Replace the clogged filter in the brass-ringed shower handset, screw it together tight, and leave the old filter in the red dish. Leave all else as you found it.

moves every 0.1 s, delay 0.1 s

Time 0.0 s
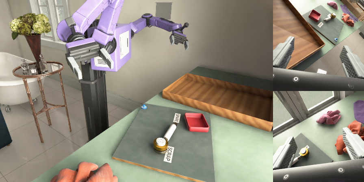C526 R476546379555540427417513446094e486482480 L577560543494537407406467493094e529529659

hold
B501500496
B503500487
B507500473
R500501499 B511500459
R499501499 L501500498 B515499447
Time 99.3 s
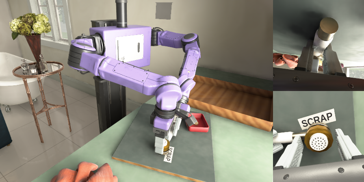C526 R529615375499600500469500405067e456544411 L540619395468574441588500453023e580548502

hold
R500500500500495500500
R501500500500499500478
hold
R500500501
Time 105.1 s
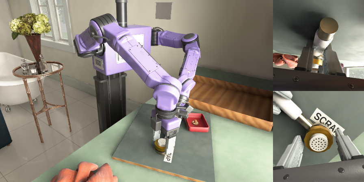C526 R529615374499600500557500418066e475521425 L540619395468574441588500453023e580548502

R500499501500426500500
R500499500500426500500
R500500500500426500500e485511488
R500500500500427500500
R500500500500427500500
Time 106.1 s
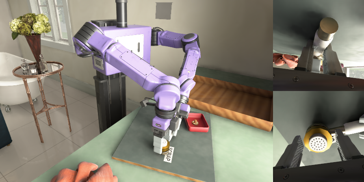C526 R529615375500600500543500590066e463529416 L540619395468574441588500453023e580548502

hold
hold
R500500500500499500479
hold
hold
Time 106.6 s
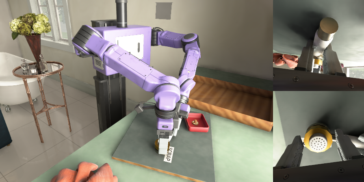C526 R529615374500600500510500600061e462530415 L540619395468574441588500453023e580548502

R500500501
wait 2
R500500501500522500500
R500500501500545500500e505493504
R500500501500564500500
R500500500500570500500
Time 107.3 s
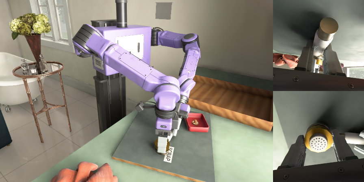C526 R529615374500600500528500596053e463529416 L540619395468574441588500453023e581548502

R500500500500571500500
R500500500500571500500e512490508
R500500500500571500500
R500500500500571500500
R500500500500571500500
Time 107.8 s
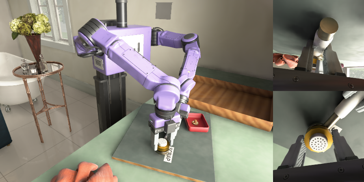C526 R529615374500600500596500529053e467525419 L540619395468574441588500453023e580548502

R500500500500571500500
R500500500500572500500e513493510
R500500500500570500500
R500500500500563500500
R500500500500554500500
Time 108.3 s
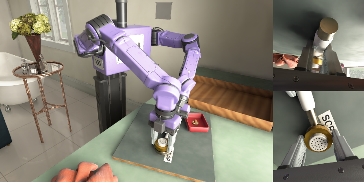C526 R529615375500600500571500429054e474521424 L540619395468574441588500452023e581548502

R500500500500545500500 L499500500500499500500
R500500500500535500500
R500500500500523500500
hold
hold
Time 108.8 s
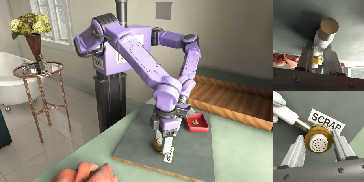C526 R529615375500600500528500404055e477520426 L540619395467574441587500451023e581548502

hold
hold
R500500500500524500500
R500500500500543500500e507499505
R500500500500543500500
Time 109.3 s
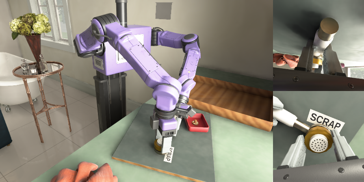C526 R529615375500600500520500402054e477520427 L540619395468574441588500452023e581548502

hold
R500500499500512500500
hold
hold
hold
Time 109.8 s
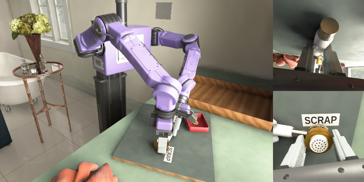C526 R529615375500600501484501401054e479520428 L540619395467574441587500452023e581548502

R500500500500501500515 L501500500500499500515
hold
hold
hold
R500495501 L500494500
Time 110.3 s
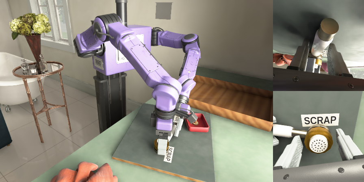C526 R529615374500600501483501402069e479520428 L540619395468574441588500452038e581548502

R500486501 L500484500
R499473501 L500470503e506481507
R497460501 L501456508e510473511
R491453504 L502451518e515467517
R483453507e488465517 L504454530e520462526
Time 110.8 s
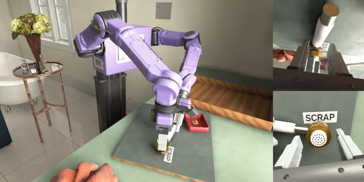C526 R529609375500600500483500402069e477516429 L540612395468574441588500453038e582543504

R478461509 L504464536e520464529
R477471509 L504475536e518471528
R483482507 L503485527e512480521
R489491503 Le507491512
R496497501500500501500
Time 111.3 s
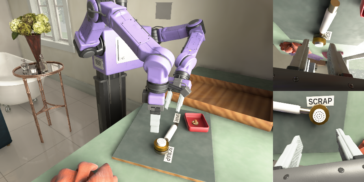C526 R522593378500600500483500402069e472503435 L542597408468574440588500453038e589530514

L500500501
R500500500
hold
hold
hold
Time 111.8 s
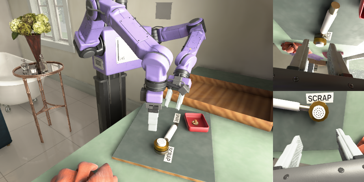C526 R520593378499600500482500402069e471502436 L542596409468574441588500452038e590529515

hold
R500500499
hold
hold
hold
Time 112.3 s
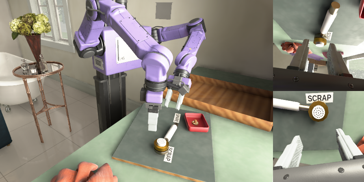C526 R520593378499600500482500402069e471503436 L542596409468574441588500452038e590529515

hold
hold
hold
hold
hold
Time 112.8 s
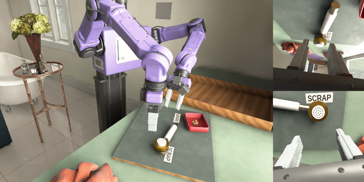C526 R520593378499600500483500402069e471503436 L542596409468574441588500452038e590529515

done
